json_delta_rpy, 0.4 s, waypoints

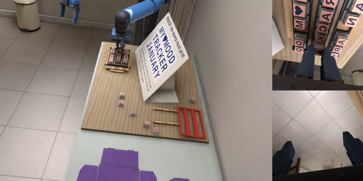R 418 -349 126, 25 -7 -97, 26 97 0, 94. L 484 7 79, -33 -9 -94, 27 -96 0, 17. Base. Camera 1617 379 839, -73 -16 -67, -31 94 12

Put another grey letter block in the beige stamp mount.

{"right": {"position": {"x": 0.0, "y": 0.1, "z": 0.0}, "rotation": {"roll": 0.1, "pitch": -0.1, "yaw": -0.1}}, "left": {"position": {"x": 0.6, "y": -0.1, "z": -14.9}, "rotation": {"roll": -0.1, "pitch": 0.1, "yaw": 0.0}, "grip": 0.00}, "base": {"forward": 0.0, "left": -0.1, "turn_left": 0.0}}
